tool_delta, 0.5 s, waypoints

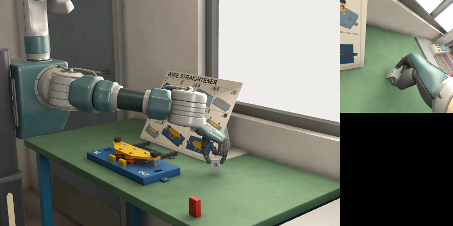R 144 552 1618, 0 100 0, 100 0 -9, 16, tips 15 26 125, 16 70 125, 6 44 75, -10 40 66, -21 39 59. Base. Camera 602, 0 23 97, 100 2 0

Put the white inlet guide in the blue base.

R500500500500500501484t501516496i502484496m500500497r500500497l501501498
